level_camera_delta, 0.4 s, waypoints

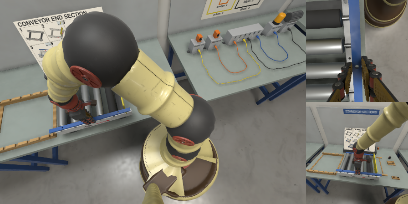R -341 751 266, 1 100 1, 29 0 -96, 20. Base. Camera 905, 0 90 44, 100 0 0

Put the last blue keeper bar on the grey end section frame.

R500525500500500501490 B500500500
